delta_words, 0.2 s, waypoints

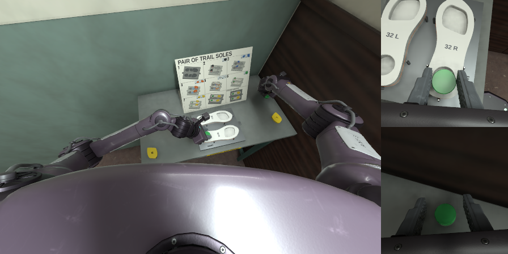R 508 622 568, 61 67 43, 58 0 -81, 51. L 84 588 260, 59 78 22, 35 0 -94, 34. Base. Camera 1533, 0 89 45, 100 0 0

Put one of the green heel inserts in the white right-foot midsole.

R right 0 ccw 1 L right 4 down 10 away 1 tipaway 0 close 3 B500500500
